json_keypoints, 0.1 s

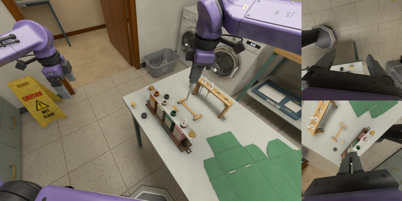R 500 -95 333, 0 -1 -100, -100 -1 0, 11. L 465 402 256, 0 0 -100, 95 31 0, 93. Base. Camera 125 10 649, 62 8 -78, 13 -99 0
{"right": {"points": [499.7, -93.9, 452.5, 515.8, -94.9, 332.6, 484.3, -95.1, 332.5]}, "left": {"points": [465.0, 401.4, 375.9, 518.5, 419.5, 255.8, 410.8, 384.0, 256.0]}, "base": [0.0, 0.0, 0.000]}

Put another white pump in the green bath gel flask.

{"right": {"points": [467.9, -50.6, 429.4, 478.1, -50.7, 309.4, 458.0, -50.9, 309.4]}, "left": {"points": [465.1, 401.2, 375.9, 518.6, 419.4, 255.8, 411.0, 383.8, 256.0]}, "base": [0.1, 0.0, 0.000]}
